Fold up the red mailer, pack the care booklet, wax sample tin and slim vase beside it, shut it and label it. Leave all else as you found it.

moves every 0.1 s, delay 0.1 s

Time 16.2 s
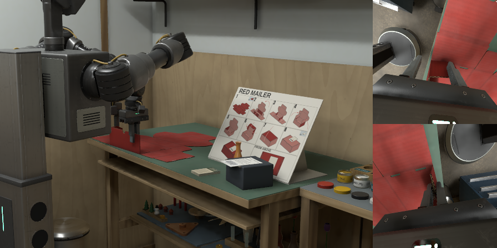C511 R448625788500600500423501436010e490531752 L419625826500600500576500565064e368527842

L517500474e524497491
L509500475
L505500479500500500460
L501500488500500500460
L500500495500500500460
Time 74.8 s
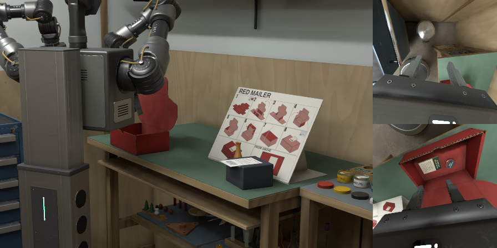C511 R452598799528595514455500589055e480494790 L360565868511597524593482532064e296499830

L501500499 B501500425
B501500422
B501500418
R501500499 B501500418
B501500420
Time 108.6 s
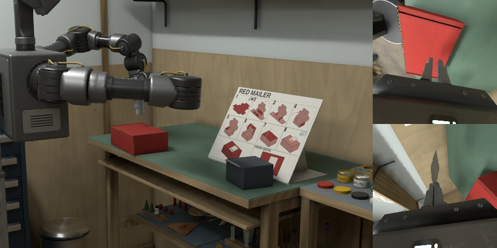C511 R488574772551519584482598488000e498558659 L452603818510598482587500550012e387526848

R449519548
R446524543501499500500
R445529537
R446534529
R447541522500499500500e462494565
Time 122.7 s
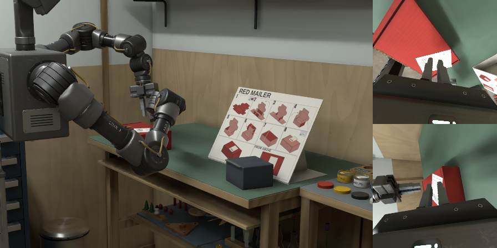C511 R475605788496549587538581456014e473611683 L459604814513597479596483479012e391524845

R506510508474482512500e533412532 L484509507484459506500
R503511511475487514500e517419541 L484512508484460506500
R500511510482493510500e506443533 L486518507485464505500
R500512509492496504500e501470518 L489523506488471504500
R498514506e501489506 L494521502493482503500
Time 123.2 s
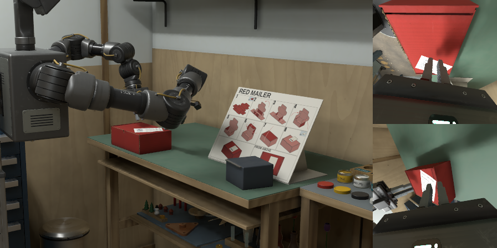C511 R478610792463572559539569440014e487574695 L451609817523591466589495546012e376537856

R498514505500498500500e499495502 L498516499
R498509503 L500509498
R499505501
hold
hold
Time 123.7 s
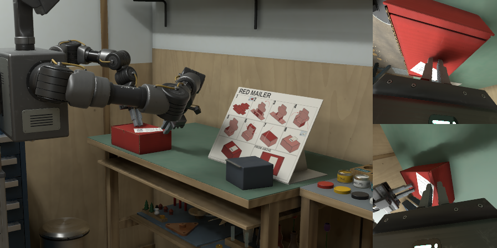C511 R477615794461573556541568439014e487571697 L450615818526590465580500560012e373542858

hold
R498500504500498500504
R496500507500497499500
R495500508e498492505
R497500505e501492502
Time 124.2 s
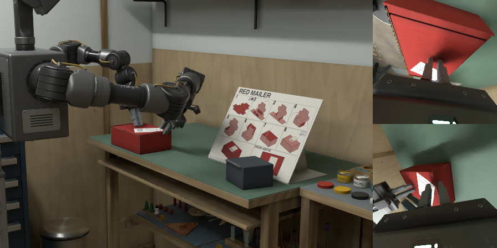C511 R476615795460573555543568440018e487571699 L450615818527590465580500560012e373542858

R499499503
hold
R499498502
R498498503
R498497503
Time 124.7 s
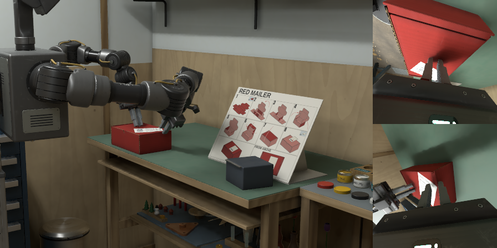C511 R476614796461573555543568440019e487568700 L450615818526590465580500560012e373542858

R497497504
R497496505
R497496505
R497497505
R497499504
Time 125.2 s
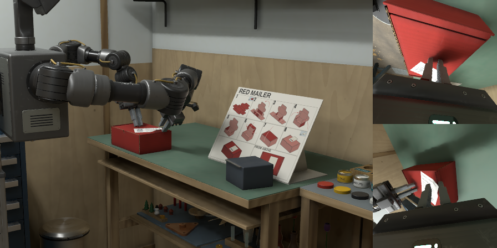C511 R475612797461574555543568440019e486567701 L450615818526590465580500560012e373542858

hold
hold
hold
R498501502500501501496
R498500502500502501494
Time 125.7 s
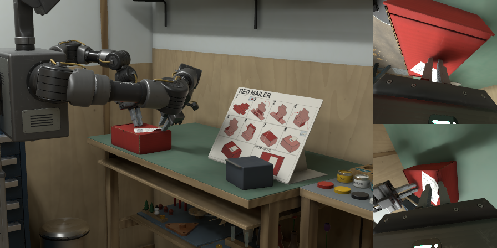C511 R475612797461574555543568440019e486567701 L450615818526590465580500560012e373542858

R498501503500505501500
R497502504501508500500
R499502503500509500500
R499501503500508500500 L499505500
R499500503500505500500
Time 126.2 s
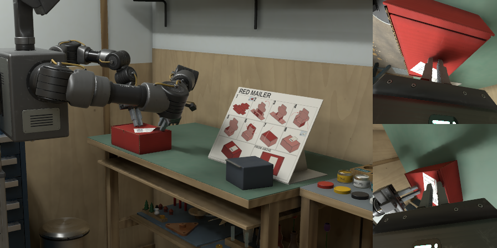C511 R474612799467573559536568436013e487570699 L450615818527590465580500560012e372542858

hold
hold
hold
R500501501500501500500
R499502502500502500488
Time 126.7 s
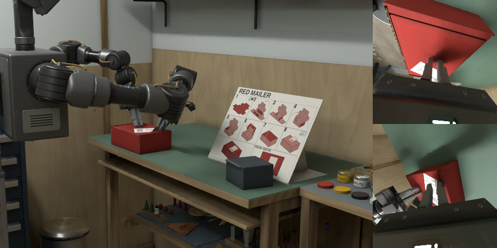C511 R474612799469573560535568435013e487571698 L450615818527590465580500560012e372542858

hold
hold
hold
hold
R498499502
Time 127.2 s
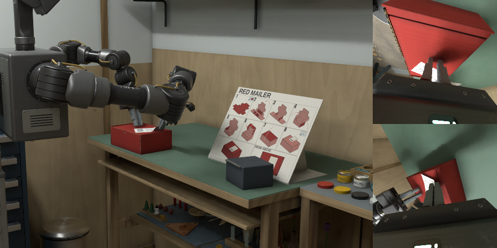C511 R474612799470573561532568434001e487572698 L450615818526590465580500560012e372542859

R497497503500499500500
R495494504
R494492504
R494492505
hold
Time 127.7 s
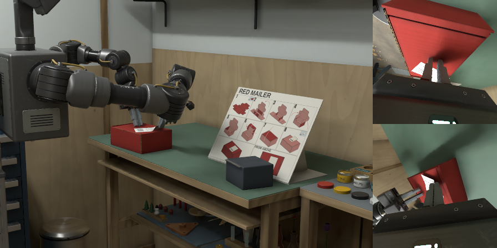C511 R474611800472574561532567433000e487571698 L450615818526590465580500560012e372542858

R495496503
hold
hold
R498496501 L502508498
R500496500 L502509498
R500494500
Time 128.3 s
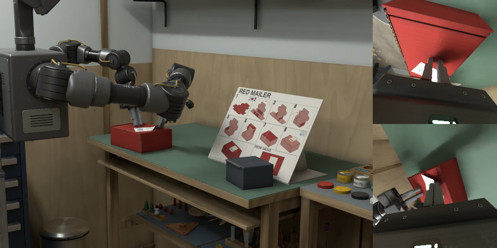C511 R473610800472574561533567433000e487570699 L449615818526590465580500560012e372542858

R500492500 L501509498
R500491500
R500491501
R500492501
hold
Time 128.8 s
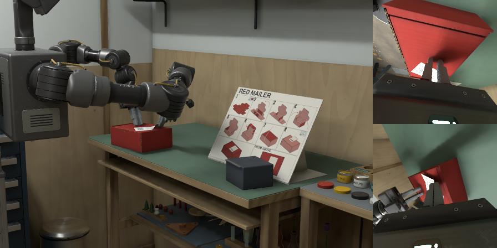C511 R473609800471574560533567434000e487569699 L450614818527590465580500560012e372542858

hold
hold
hold
hold
R501502500
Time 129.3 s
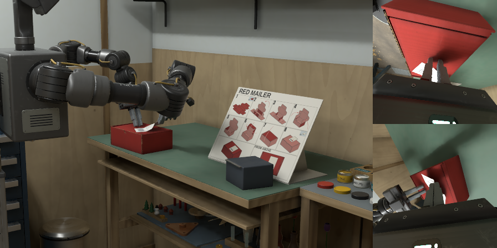C511 R473607800470573561533568435000e487569699 L449615818526590465580500560012e372542858

R502503500
hold
hold
hold
R499497499502500491500
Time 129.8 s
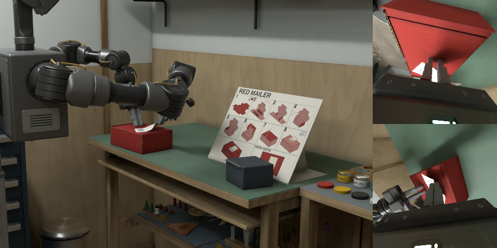C511 R473608800470573561533568435000e487569699 L449615818526590465580500560012e372542858

R497493499504500482500
R495491498505500480500
R495493499503500484500
R495494499503499487500
R495493499502499488500
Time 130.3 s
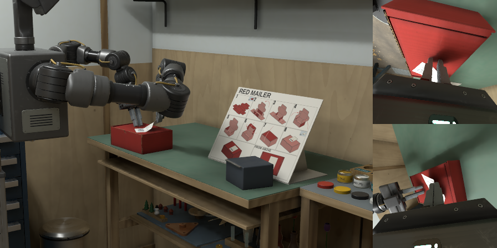C511 R471605799487575565547562438000e488568696 L449615818527590465580500560012e372542858

R495493499502499490500
R496492499501500493500
R497491499501500495500
R498490499501500496500
R499493500501500497500
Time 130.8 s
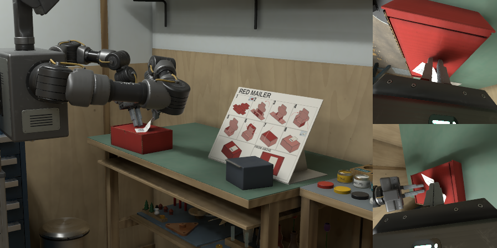C511 R468602799498574567557556440000e489566697 L450615818527590465580500560012e373542858

hold
R500500501
hold
hold
hold
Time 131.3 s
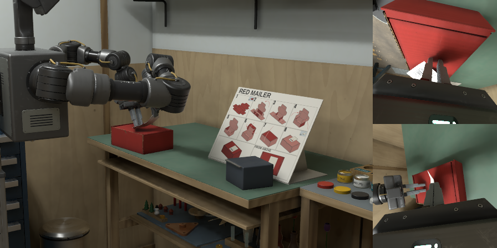C511 R468599799500573568558555440000e489565697 L450615818527590465580500560012e373542858

hold
R500500501
hold
R500500501
hold
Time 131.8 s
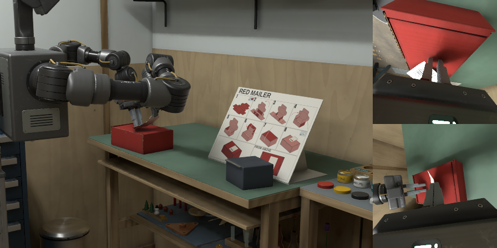C511 R468599799500573568558555440000e489565697 L450615818527590465580500560012e373542858

hold
R501498501 L498500500
R501496502499499500500 L498493501500500501540
R500498507498493502500 L498489501501500502540
R499502511497487505500 L499487501503499502540
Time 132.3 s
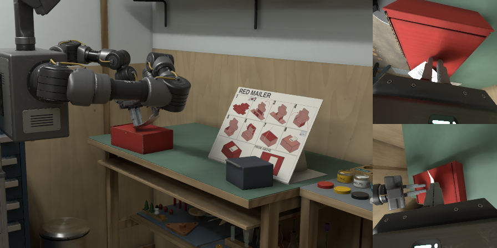C511 R468599799499574567559555441000e489564697 L450614818526590465580500560019e372542859

R500505513496483507500 L498489500504499503530
R501506514496482508500 L500491500504499503500
R500507515496481508500 L499492501503499503500
R499509515496482508500 L499492501503499503500
R497512515495482508500 L498491501504498503500
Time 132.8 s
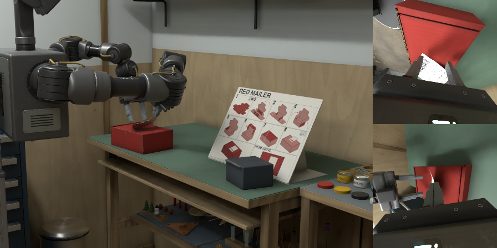C511 R468601806472576558567559455000e485560705 L449609819523593470579501562056e374537857

R495513514494483508500 L499491500504498503500
R497513511495487507500e460474548 L499492500503499502500
R499511509496492506500e459479544 L499494501502499502500
R501510507497494505500e457487539 L499495501502499502500
R503507507497495505500 L499495500503499502500
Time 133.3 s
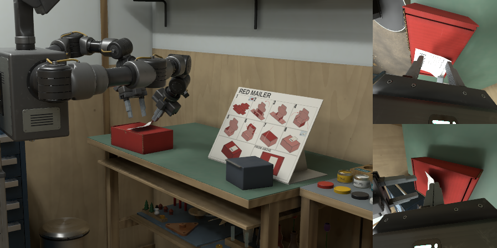C511 R467607812451576544568564465000e470550725 L449605819520595475577501563056e377533855

R505508506495497506500 L500492500503499502500
R505512503494499507500 L499492500503499503500
R503514501494500506500 L500491500503499503500
R502511500496500505500 L499493500503499502500
R501507500 L499496500502499501500
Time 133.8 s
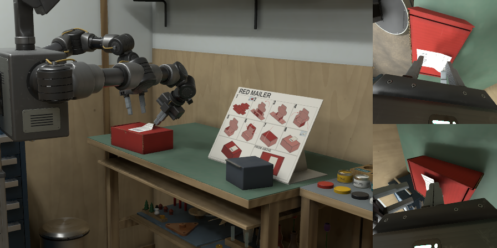C511 R468611814442573536563568463000e458553735 L448602819516597480576501565056e379529853

hold
L500500500
hold
R500505500 L503501497499500500470
R500503500500503499500e504494497 L511508481495500496500e502507501
R500500500e508490495 L519516466491500492500
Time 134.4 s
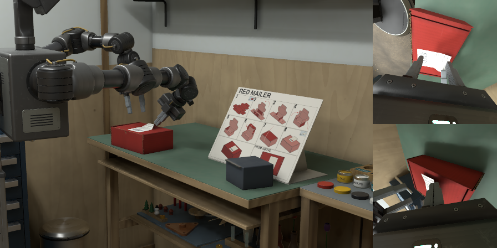C511 R469611813441572535562569463000e458555735 L448601819516597481576500565054e380528853

R502499499499503499500e510489493 L519527463490500491500
R503500498 L515534471491499493500
L508531484
R501500499500500500514 L503521493
L501510498
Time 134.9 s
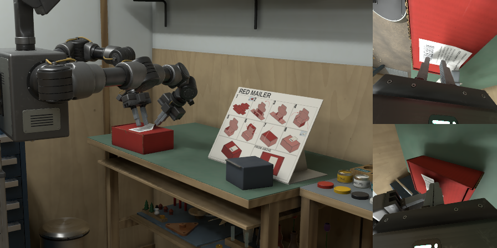C511 R469611813442573537561568460000e461552733 L455613806525592469575501566026e383539854

L499505499500500499500
L500503500
R502499499
R507493496e509492493
R513486492500502500516e518483484
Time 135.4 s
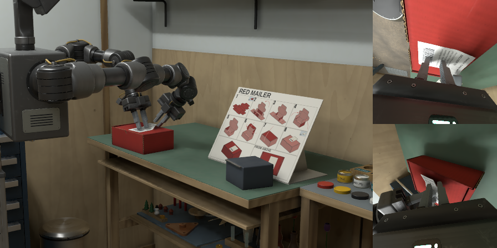C511 R469611813442573537561568460014e461552733 L455615805527591469575500566026e382541854

R520480484500509500500e533474470
R523477478500516500500e545473453
R527473471500521500500
R527473470500522500500
R519480479500516500500
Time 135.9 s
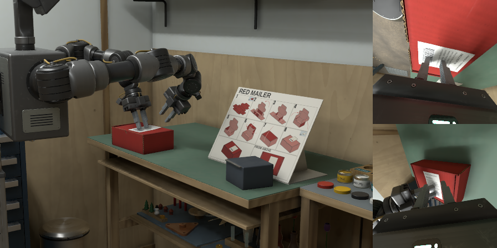C511 R478602805450573546554568450030e477542716 L455615805527591469575500566026e382541854

R508491491
hold
hold
R500501501
L499498501
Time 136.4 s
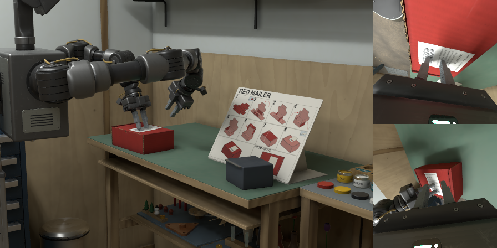C511 R482597800457573553546568443030e485542704 L455615805527591469575500566026e383541854

L499491501
L508487508
L524488521500501500500
L528496524500502500500
L520505516
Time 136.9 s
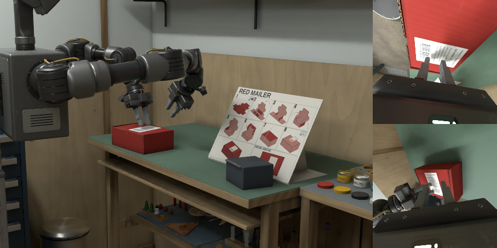C511 R482597800457573553546568443030e485542704 L459611809527591469575500566026e384539853

L507511506
L500513501
L499510500
hold
L499499500
